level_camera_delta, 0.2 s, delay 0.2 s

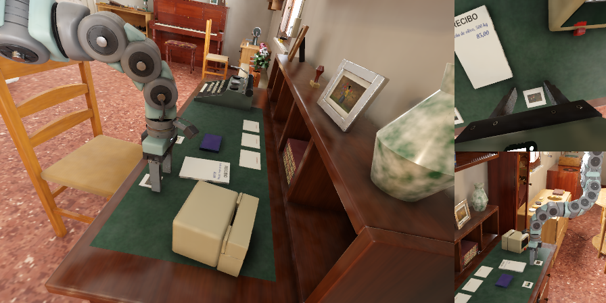R -118 415 458, 0 100 0, -12 0 -99, 68. Camera 435, 9 55 83, 99 -15 0

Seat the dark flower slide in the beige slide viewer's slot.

R500508496500500500500
